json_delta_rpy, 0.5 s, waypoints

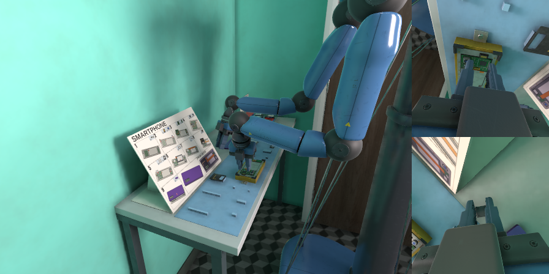R 579 -102 838, 22 30 -93, 81 -59 0, 19. L 408 84 845, -2 -32 -95, 100 -7 0, 24. Base. Camera 210 917 1309, 37 -85 -36, -92 -38 -5

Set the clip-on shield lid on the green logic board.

{"right": {"position": {"x": -91.4, "y": 96.8, "z": 6.8}, "rotation": {"roll": 0.1, "pitch": -0.1, "yaw": -33.4}, "grip": 0.15}, "left": {"position": {"x": 95.9, "y": 76.3, "z": 1.8}, "rotation": {"roll": -0.5, "pitch": 0.2, "yaw": -0.1}, "grip": 0.74}}
